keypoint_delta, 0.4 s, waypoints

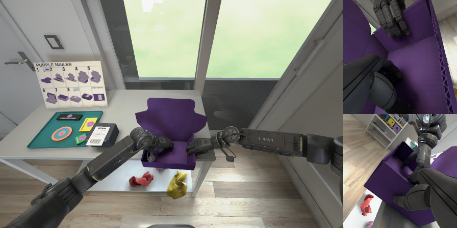R 117 581 303, -20 98 2, -97 -21 9, 18, tips 14 44 102, 18 73 106, 4 76 105, -10 75 103, -23 78 90. L -31 601 327, -1 100 0, -87 -1 -48, 45, tips 11 -9 104, 17 -66 104, 3 -67 104, -11 -71 102, -23 -72 92. Base. Head 0 45. Camera 1415, 0 71 71, 100 0 0

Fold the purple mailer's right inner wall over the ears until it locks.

R496499502521505497476495502t492461504i500488499m499483497r500502500l500500500 L500510500493500495501502499t501499500i501497501m500497501r500499500l500500500 B500500501 E500500
